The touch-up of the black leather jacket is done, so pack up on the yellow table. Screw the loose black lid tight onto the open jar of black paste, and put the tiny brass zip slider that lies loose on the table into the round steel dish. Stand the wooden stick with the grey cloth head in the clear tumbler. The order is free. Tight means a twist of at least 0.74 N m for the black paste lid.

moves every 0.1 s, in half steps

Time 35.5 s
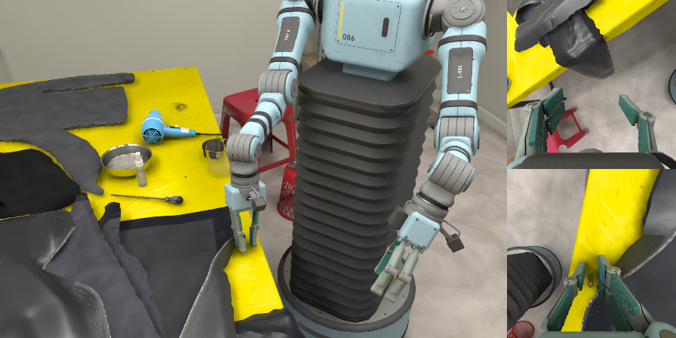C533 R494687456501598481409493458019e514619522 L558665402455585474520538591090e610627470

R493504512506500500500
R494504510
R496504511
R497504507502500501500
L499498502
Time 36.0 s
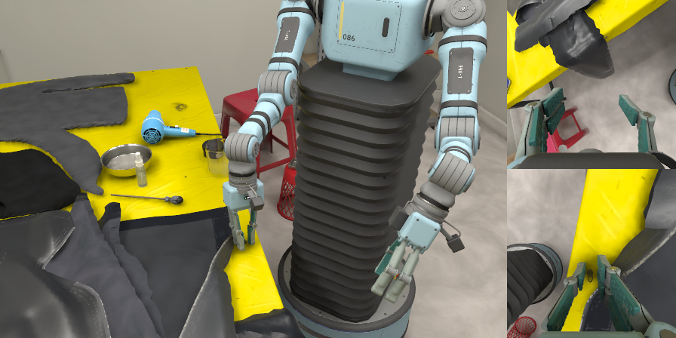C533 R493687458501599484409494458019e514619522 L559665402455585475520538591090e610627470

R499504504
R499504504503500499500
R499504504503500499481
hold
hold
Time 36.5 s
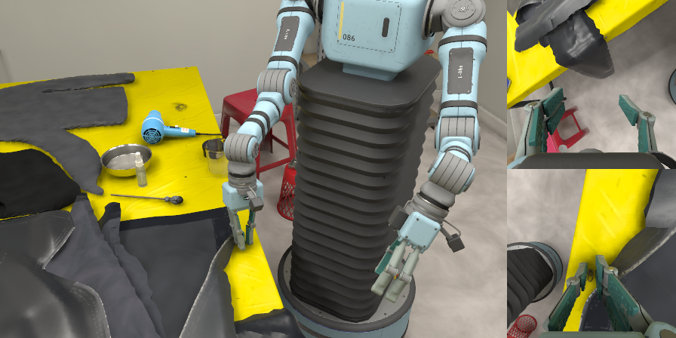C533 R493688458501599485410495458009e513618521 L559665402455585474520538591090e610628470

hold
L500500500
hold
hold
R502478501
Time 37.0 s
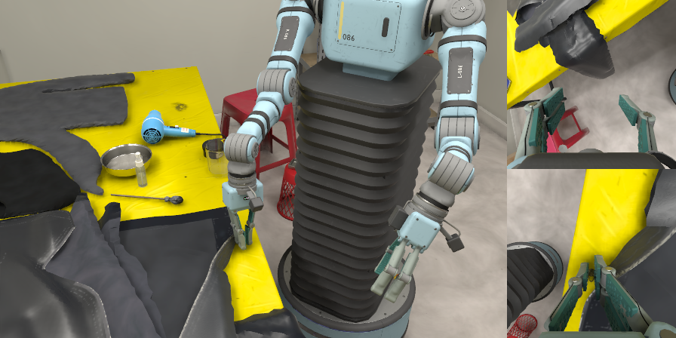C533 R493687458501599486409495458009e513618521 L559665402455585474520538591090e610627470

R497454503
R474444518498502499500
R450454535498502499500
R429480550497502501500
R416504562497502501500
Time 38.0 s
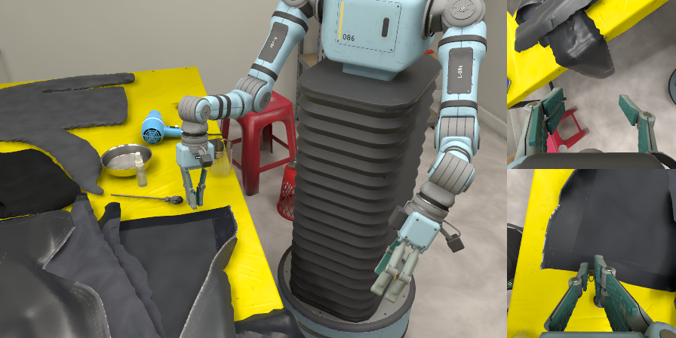C533 R460678487495597477412485456009e498634546 L559665402455585475520537591090e610627470

R432488588499486515500
R442480591502480516500
R450474592504476517500
R459470591506472517500
R469466587509470516500
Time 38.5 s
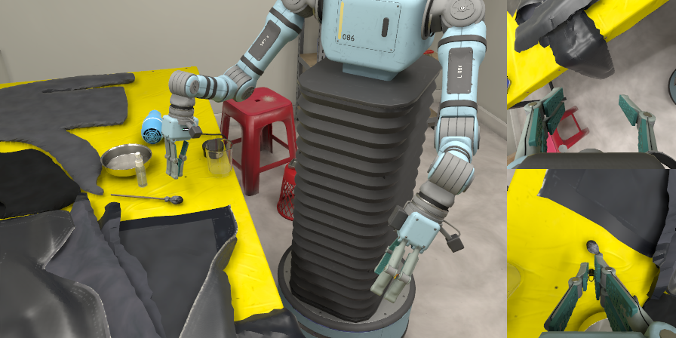C533 R446671512484596476427472438009e488636570 L558665402455585475520537591090e610627470

R476466579511470515500
R478468573514468514500
R471470570515468512500
R460474566517472513500
R434484556514486509500
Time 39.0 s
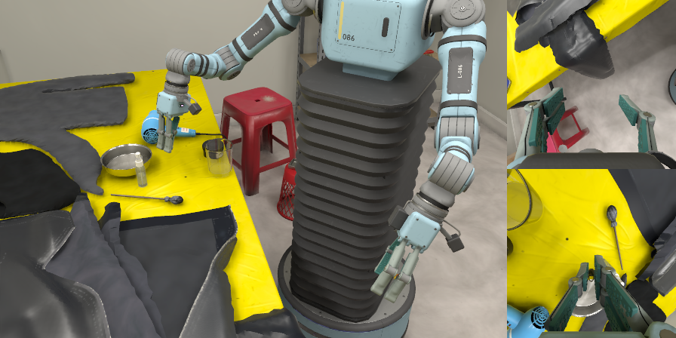C533 R437663531477596483451473417009e479627590 L559665402455585475520538591090e610627470

R412496546508502507500
R400510537503516508500
R397522533502526507500
R405534534500528504500
R420544536500526504500
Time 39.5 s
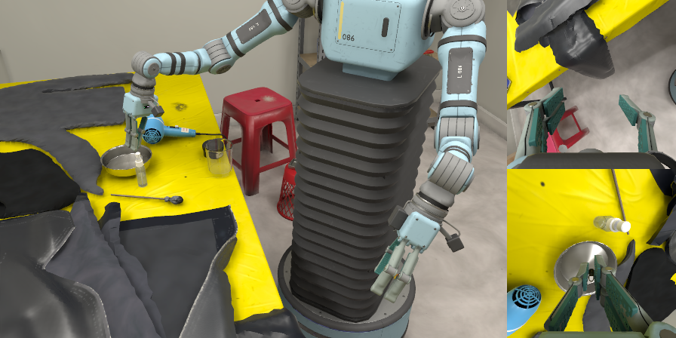C533 R411669541475596489437475426009e473621586 L558665402455585474520538591090e610628470

R449558528502518507500
R476566517502510507500
R493558506500506504500
R500544500
R501524498
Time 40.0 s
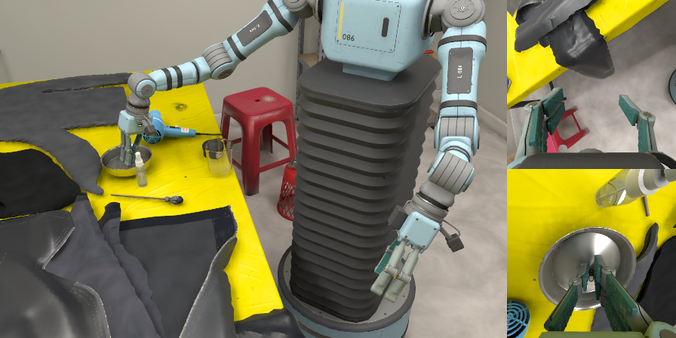C533 R406683545472596492433474431009e474622580 L558665402455585474520538591090e610628470

hold
hold
hold
R502500501500500500515
hold
hold
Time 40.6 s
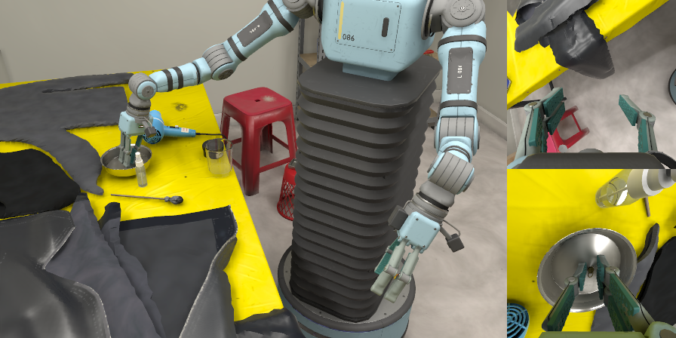C533 R406683544471595492433474431023e474623580 L559665402455585474520538591090e610627470

hold
R500498500
R500478500
R503454499500498500500
R522438493503492497500
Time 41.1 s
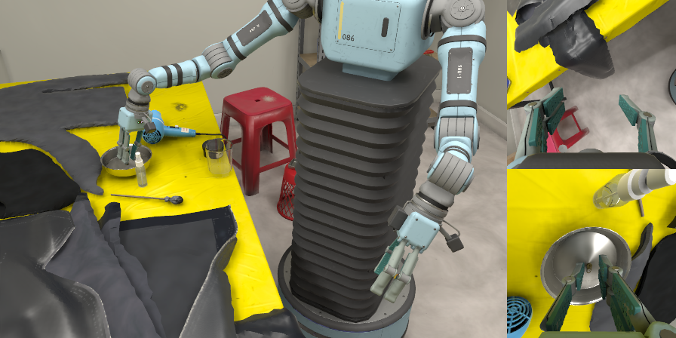C533 R406678544471595492433474430024e473622582 L558665402455585474520538591090e610627470

R544434485504486495504
R572452478507478492500
R592478477508472490503
R599494482508470490500
R596498483508468490503
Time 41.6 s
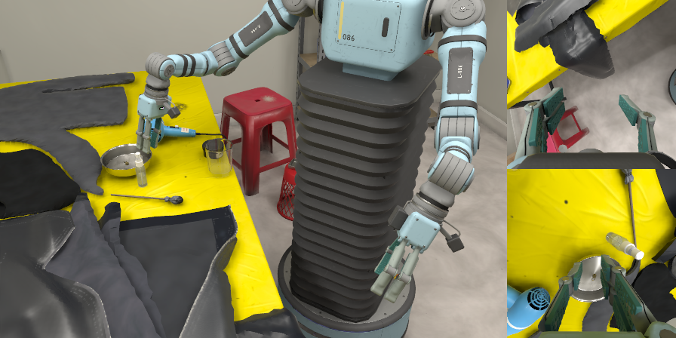C533 R424668540476597492446480418030e476624590 L559665402455585475520537591090e610627470

R579502472506468496500
R555508457499468502504
R517512438492470510500
R484512425489474517500
R464512420488476521503
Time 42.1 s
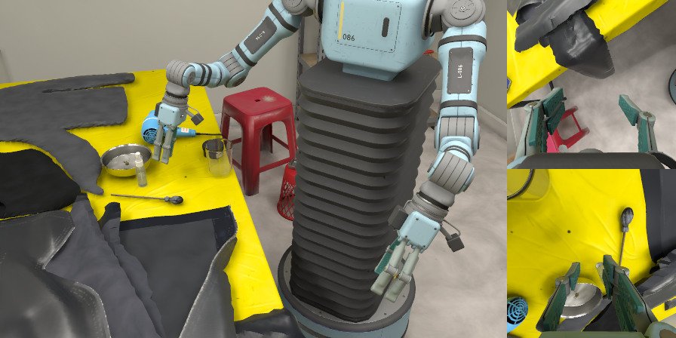C533 R436670526473595484475477406038e483632584 L559665402455585474520538591090e610628470

R455510421488480525504
R460504436491484524500
R472500455495488519500
R485498477496494511500
hold
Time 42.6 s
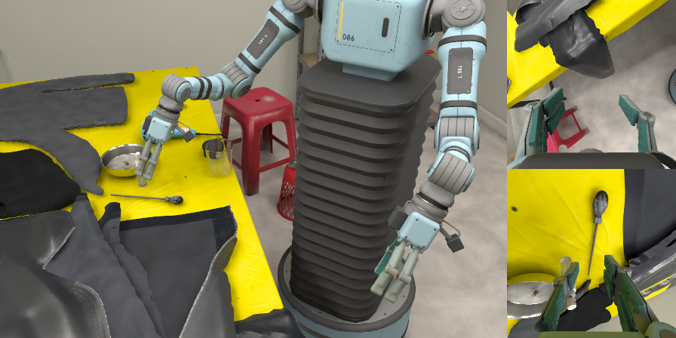C533 R427672512461588474492469405042e486634573 L558665402455585474520538591090e610628470

hold
hold
R495508496507502498496
R491516490514504497489
R489520485521508495500
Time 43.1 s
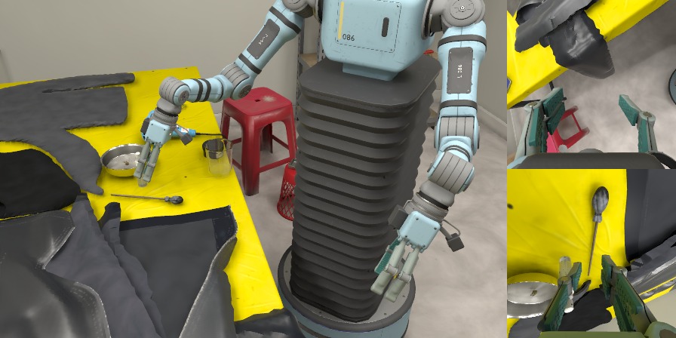C533 R426673511461590479490473404030e486634568 L559665402455585474520538591090e610628470

R486524482526510493495
R484526481524510492500
R483526483522510493496
R491528486519508495500
R498530489516504498500
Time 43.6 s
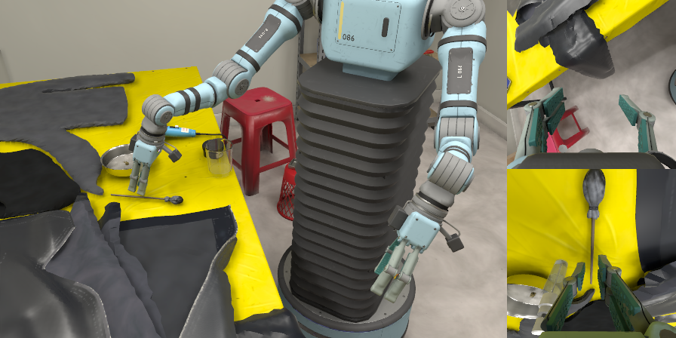C533 R422681506467595500481494402021e484622546 L558665402455585474520538591090e610628470

R501528492511500500500
R501526496
R503516499
hold
hold
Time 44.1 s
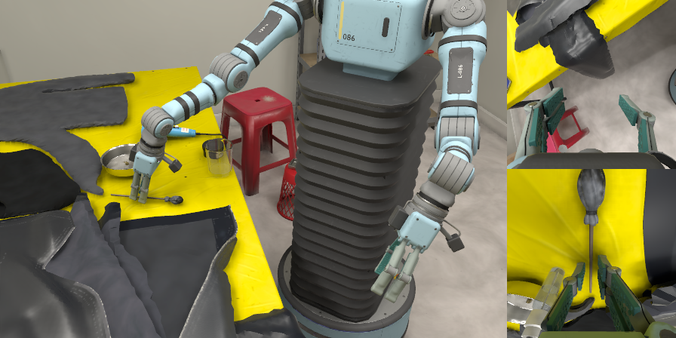C533 R422686505468595506480500402021e483616540 L559665402455585474520538591090e610627470

R501506498500500500479
hold
hold
hold
R500502504
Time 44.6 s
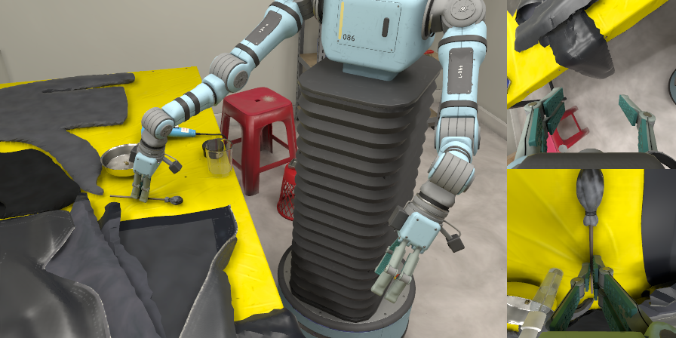C533 R422687505468594506480500402004e483616540 L559665402455585474520538591090e610628470

hold
hold
L500500500
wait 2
R499484502
R500464500
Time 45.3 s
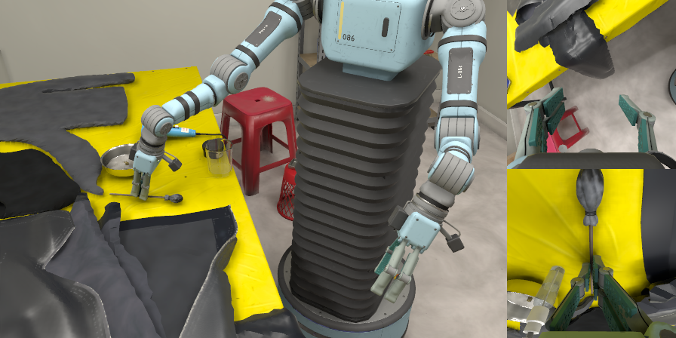C533 R422684505468594506480500402003e484617541 L558665402455585475520538591090e610628470

R496446499500498506500
R495440496498496516500
R498460495494496526500
R500486496494494532500
R505496493492492533500
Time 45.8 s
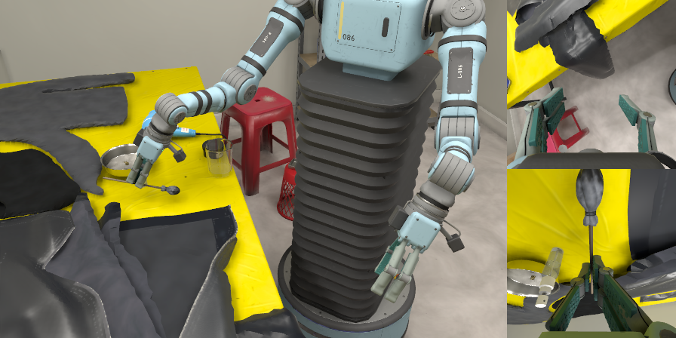C533 R422674504452588501485493401003e489628548 L559665402455585475520537591090e610627470

R510494495489492534500
R518488498487492534500
R526480499485492533500
R530472505483492534500
R535466509481492533500
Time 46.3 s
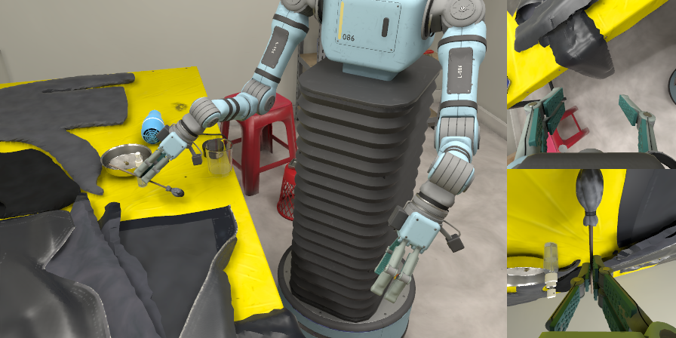C533 R428669504426566484499475403003e502642560 L559665402455585475520537591090e610627470

R539460517482494531500
R541454527482496531500
R545448539481498533500
R547442550481500533500
R547440561481502533500
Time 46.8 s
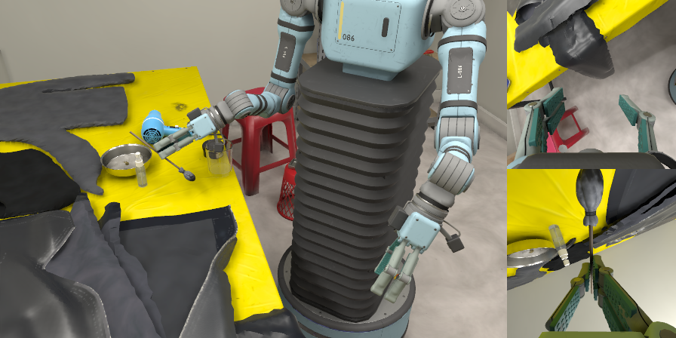C533 R439657512413542473510461408003e518650578 L558665402455585475520537591090e610627470

R546440569483504534500
R546442575485504535500
R547442578487504534500
R550446577491502535500
R553450574495498536500
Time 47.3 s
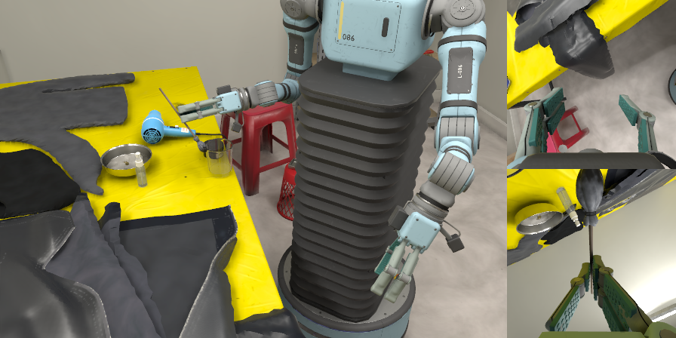C533 R454640534405508469524455414003e536648601 L559665402455585475520537591090e610627470

R557466565500492532500
R559480553504486529500
R551496535507482522500
R538506519508484514500
R519506507506490507500
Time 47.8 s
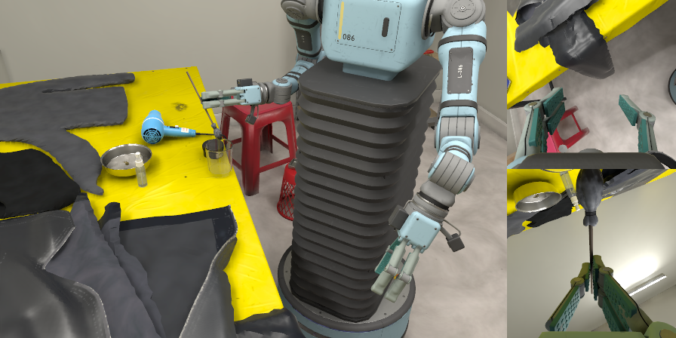C533 R468637545410492457542465417003e547637622 L559665402455585474520538591090e610627470

hold
R500500500
hold
R502502501
R502518501
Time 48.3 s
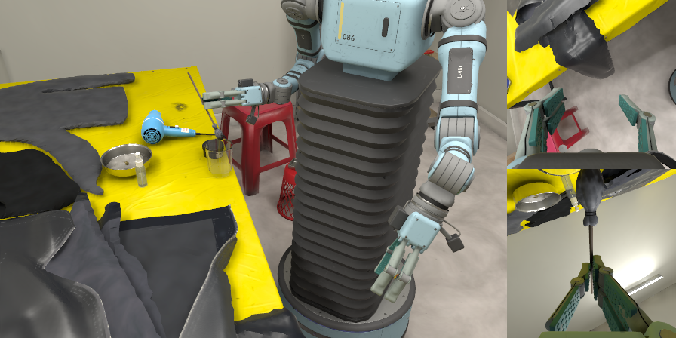C533 R468638545410492456544466417003e547636623 L559665402455585474520538591090e610628470

R500538500
R498554499
R500564500
R502570501
R502566501
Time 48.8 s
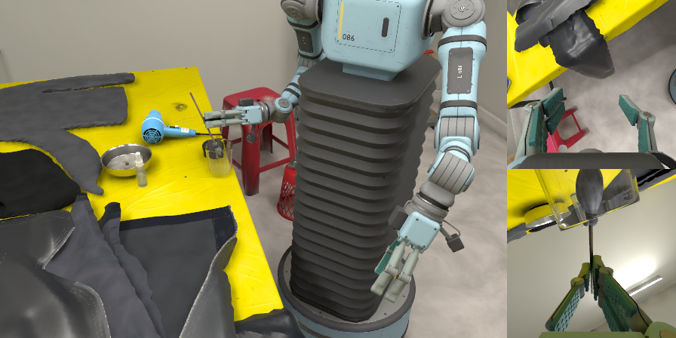C533 R468654544410491456544466417003e548638619 L559665402455585474520538591090e610628470

R499556502
R499542502
R500524500
hold
hold
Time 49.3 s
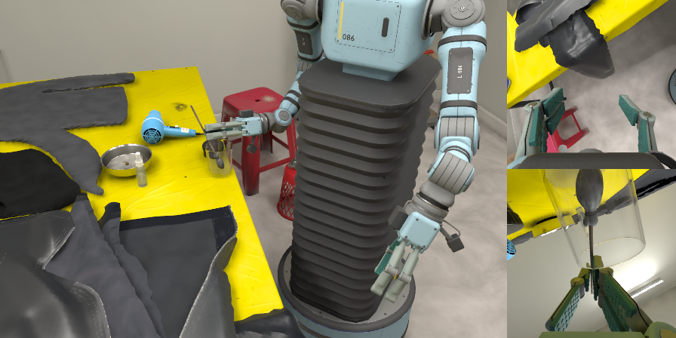C533 R468662545410492456544466417003e547640616 L559665402455585474520538591090e610628470

hold
R500502500
R500504500
R500506500
R500500500
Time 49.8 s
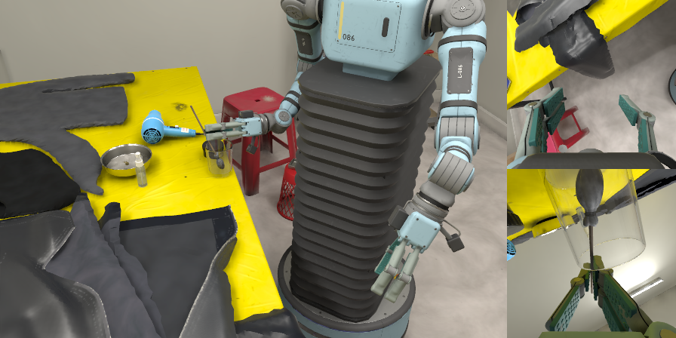C533 R468662545410491456544466417003e547640616 L559665402455585474520538591090e610627470

hold
hold
hold
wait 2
R500500500500500500530
hold
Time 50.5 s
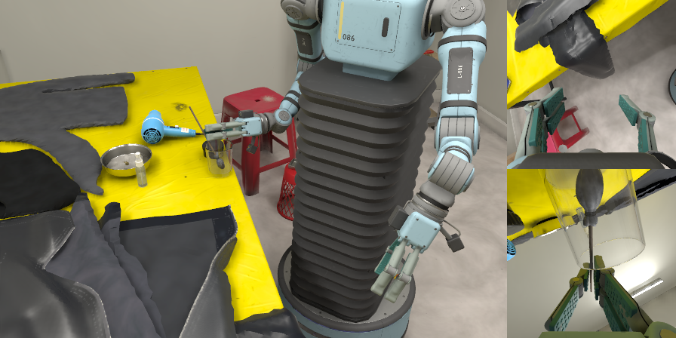C533 R468662545410492456544466417013e547640616 L559665402455585474520538591090e610628470

hold
hold
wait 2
R501498503
R518496509
R537494521500500500511
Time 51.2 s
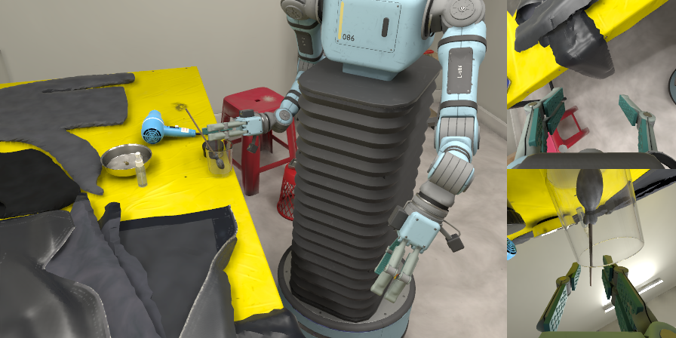C533 R468662545410492456544466417036e549640617 L559665402455585474520538591090e610628470

R551490539
R557484558499500502525
R544478575
R527474581499500502513
R514474570
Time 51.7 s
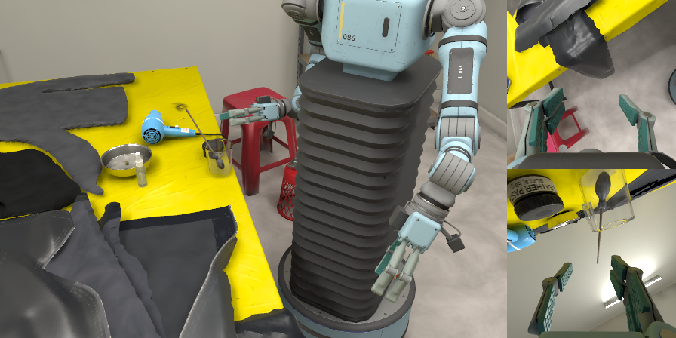C533 R482657562410493456544466417069e558626629 L559665402455585475520538591090e610627470

R509480550
R505488526
hold
R500498500
hold
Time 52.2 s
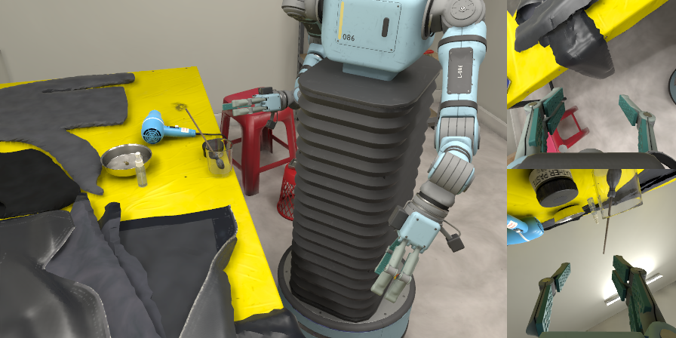C533 R483654568410492456544466417069e557621634 L559665402455585474520538591090e610628470

hold
hold
hold
hold
hold
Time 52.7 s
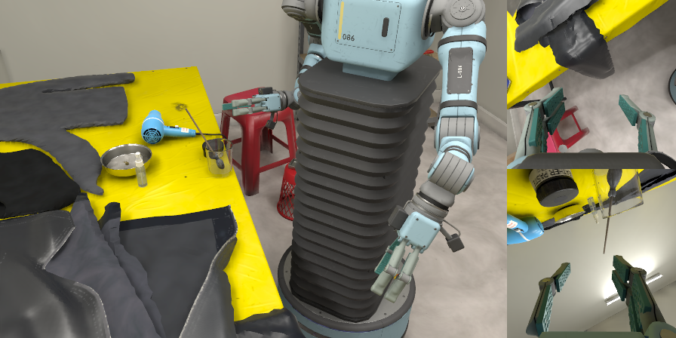C533 R483654568410492457543466417069e558621634 L559665402455585474520538591090e610628470

hold
hold
hold
hold
hold
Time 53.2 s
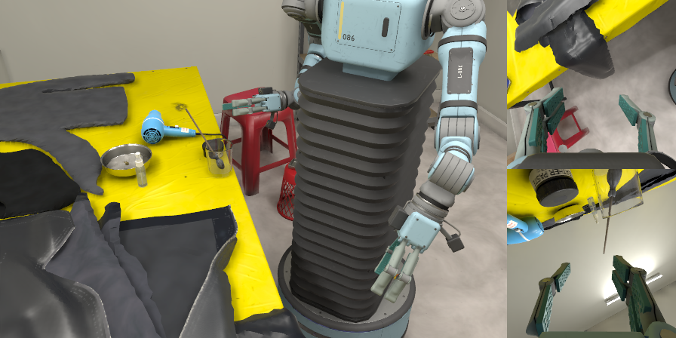C533 R483654568410492457543466417069e558621634 L559665402455585474520538591090e610628470

done
